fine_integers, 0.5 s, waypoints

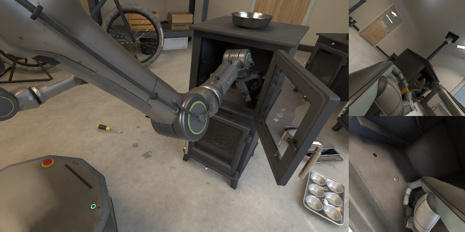R 812 -436 508, 15 -38 -91, 97 22 7, 0, tips 12 43 129, 30 61 129, 8 52 85, -12 48 76, -25 47 68. L 581 -13 599, 0 -100 0, -98 0 -18, 4, tips 22 -38 129, 22 -67 130, 8 -53 74, -12 -52 66, -26 -50 60. Camera 56 -580 921, 66 46 -59, 59 -81 3
81166,-43620,50834,17411,21405,-2962,0,1226,4308,12887,2980,6125,12885,790,5187,8450,-1168,4796,7604,-2484,4714,6816,58103,-1303,59873,11215,-13403,13389,417,2204,-3837,12866,2172,-6736,13033,767,-5333,7446,-1181,-5166,6639,-2616,-4960,6032

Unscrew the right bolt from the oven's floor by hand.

81312,-43889,50714,17398,21406,-2991,670,2100,3719,12782,2186,7219,13065,788,5187,8462,-1173,4794,7620,-2440,4720,6816,58139,-1356,59874,11216,-13399,13387,0,2533,-6256,11461,2759,-4368,11196,771,-5253,7516,-1193,-5191,6599,-2531,-4876,6107
